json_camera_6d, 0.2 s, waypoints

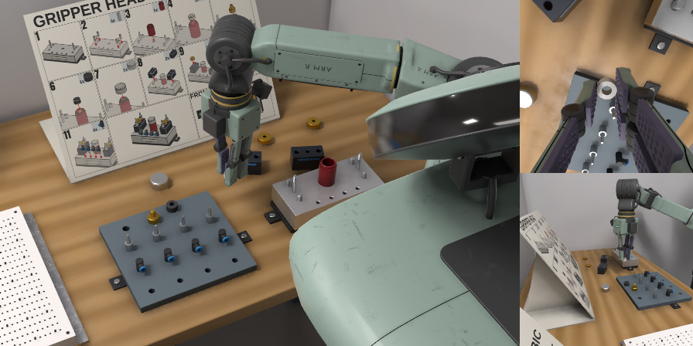R -50 -9 1440, -4 73 68, 73 49 -48, 18. Base. Camera 1070, 3 -73 -68
{"arm": {"position": [-0.050, -0.009, 1.440], "rotation": [0.682, -0.481, 0.551, 0.731, 0.486, -0.480], "gripper": 0.018}, "base": [0.000, 0.000, 0.000]}

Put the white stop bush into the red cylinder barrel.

{"arm": {"position": [0.042, -0.036, 1.431], "rotation": [0.690, -0.478, 0.544, 0.723, 0.486, -0.491], "gripper": 0.000}, "base": [0.000, 0.000, 0.000]}
